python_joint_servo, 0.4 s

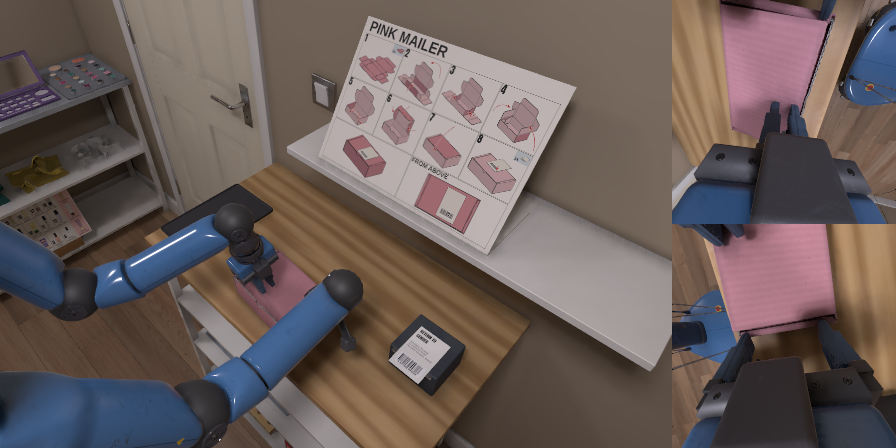R joints -6 26 69 26 -91 -82, 584 -60 923, 0 45 -90, 100 0 0, 93. L joints -19 17 92 -3 -99 -72, 548 67 959, 19 0 -98, -98 0 -19, 14. Torso joints 779. Base. Camera 223 -558 1808, 47 54 -70, 75 -66 0
right.servo_j([-0.110, 0.449, 1.204, 0.459, -1.597, -1.431])
right.gripper.move(0.093)
left.servo_j([-0.332, 0.300, 1.606, -0.059, -1.731, -1.251])
left.gripper.move(0.014)
torso.move(0.779)
base.move(0.000, 0.000, 0.000)

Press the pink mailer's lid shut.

right.servo_j([-0.120, 0.449, 1.167, 0.434, -1.562, -1.437])
right.gripper.move(0.094)
left.servo_j([-0.328, 0.299, 1.499, -0.051, -1.637, -1.249])
torso.move(0.778)
